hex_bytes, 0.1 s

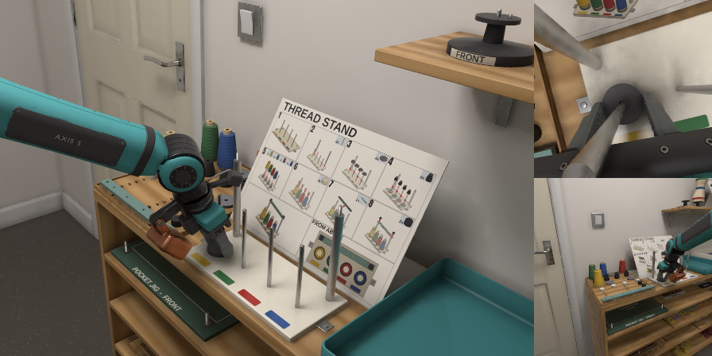R -75 620 905, 29 93 24, 63 0 -78, 53. Camera 648, 2 46 89, 100 -4 0

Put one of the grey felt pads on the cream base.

7FE8078048197FC80B6E5
